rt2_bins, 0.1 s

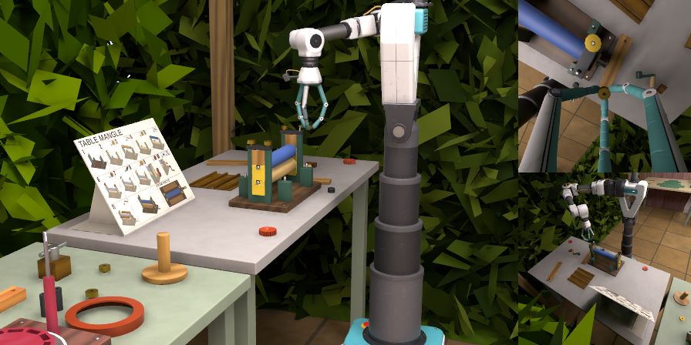R 352 -286 207, 0 0 -100, -5 -100 0, 20, tips 0 -17 198, 14 8 199, -14 8 199. Base. Camera -250 2086 634, 31 -92 -24, -95 -31 -1

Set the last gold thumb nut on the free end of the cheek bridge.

0 131 137 138 129 129 131 248 128 128 128 128 128 128 128 128 128 128 128 128
